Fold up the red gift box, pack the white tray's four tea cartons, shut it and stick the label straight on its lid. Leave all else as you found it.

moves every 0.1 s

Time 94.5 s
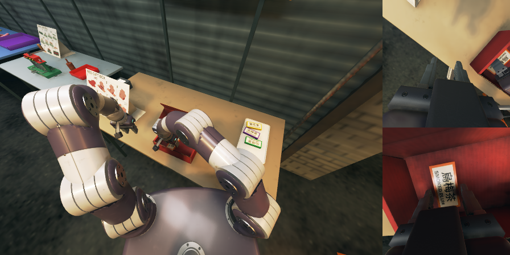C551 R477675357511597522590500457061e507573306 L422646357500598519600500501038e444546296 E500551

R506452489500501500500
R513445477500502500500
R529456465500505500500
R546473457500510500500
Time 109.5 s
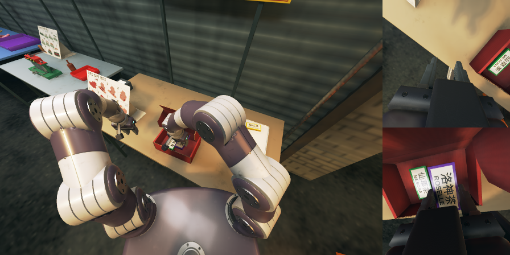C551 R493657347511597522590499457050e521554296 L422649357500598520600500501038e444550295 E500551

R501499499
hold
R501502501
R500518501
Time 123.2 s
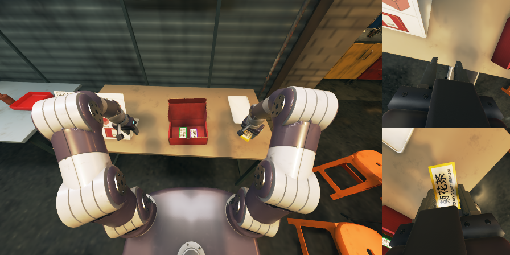C551 R585654358518597518573499432050e562549300 L422649358500598519600500501038e443550296 E500551

R431499506500482502500
R432499506500482502500
R431500506500481501500
R432500506500481501500
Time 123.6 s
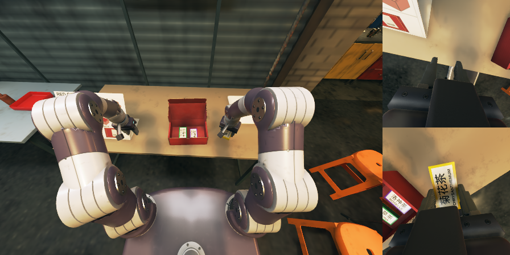C551 R556654361513597522589499454050e550549300 L422650358500598519600500501038e444550296 E500551

R432500507500481502500
R432500509500479502500
R433502514500478501500
R436504518500478501500
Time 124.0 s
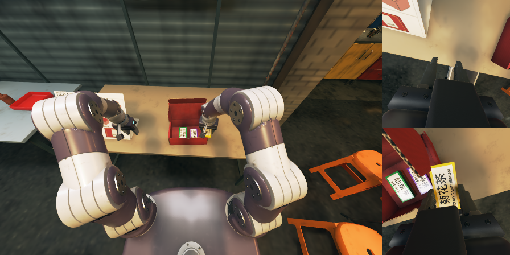C551 R527655366506597524598498482050e539552303 L422649358500598520600500501038e444550296 E500551

R447505519500482502500
R461505518501488502500
R480503511501494501500
R493500503
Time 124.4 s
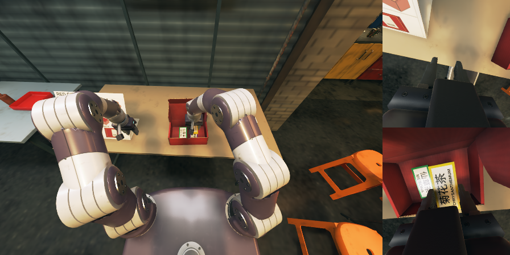C551 R510657373501597524600499501050e531558309 L422650357500598519600500501038e444550295 E500551

hold
R501499499
hold
hold
R502499499
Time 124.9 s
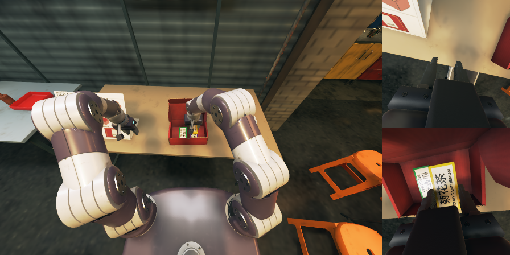C551 R510657374500597525600500501050e531558309 L422650357500598519600500501038e444550295 E500551

R503499499
hold
hold
hold
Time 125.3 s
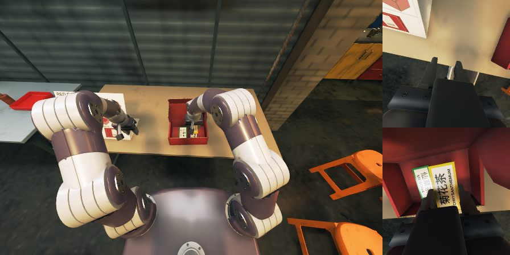C551 R510657374500597525600500501050e531558309 L422650357500598519600500501038e444550295 E500551

R501515500
R502531502
R503537503
R503534502501500501500
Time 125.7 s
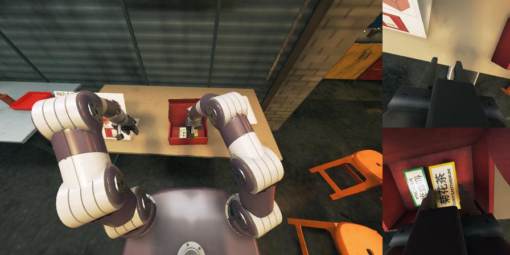C551 R511670375500597524600499501050e530564314 L422650357500598519600500501038e444550295 E500551

R502526500
R501516499
R500508499
R501505499500500500511
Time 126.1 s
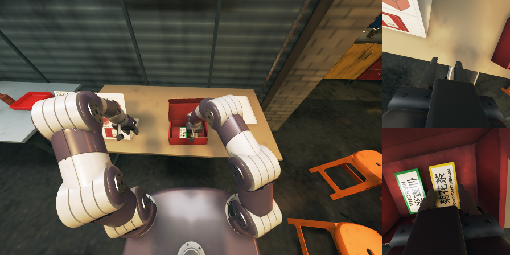C551 R511676376500596526600500501051e529568317 L422649358500598520600500501038e444550296 E500551

R501505498
hold
R500499499
R500496499
